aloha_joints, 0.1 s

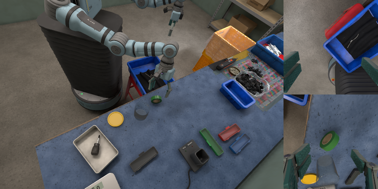R joints 66 4 44 -16 -105 -71, 565 -314 105, 6 -30 -95, 89 -43 19, 86. L joints 69 0 46 0 -115 0, 552 212 130, 0 0 -100, 0 -100 0, 120. Torso joints 193. Camera 494 -743 704, -2 53 -85, 96 23 13
[1.209, 0.000, 0.800, 0.001, -2.009, 0.001, 1.00, 1.150, 0.068, 0.776, -0.280, -1.838, -1.248, 0.72, 0.193]

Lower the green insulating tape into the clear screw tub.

[1.209, -0.001, 0.800, -0.001, -2.010, 0.001, 1.00, 1.137, 0.169, 0.831, -0.036, -1.856, -0.919, 0.72, 0.193]
